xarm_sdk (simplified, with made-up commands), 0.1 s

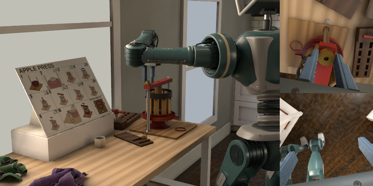R 370 -295 275, 1 1 -100, 0 -100 -1, 110. L 408 371 269, 0 1 -100, 81 59 0, 29. Base. Camera -1296 1006 601, 92 -32 -21, -33 -94 0
right.set_servo_cartesian([370.3, -294.7, 275.2, -179.6, -0.3, 0.0])
right.set_gripper_position(850)
left.set_servo_cartesian([408.4, 371.5, 268.5, 179.9, -0.3, 125.8])
left.set_gripper_position(222)
base.move(0.0, 0.0, 0.0)

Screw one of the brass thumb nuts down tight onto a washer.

right.set_servo_cartesian([370.4, -294.8, 275.4, -179.6, -0.3, 0.0])
left.set_servo_cartesian([408.2, 371.0, 268.5, 179.9, -0.3, 102.7])
left.set_gripper_position(0)
base.move(0.2, -0.2, 0.0)
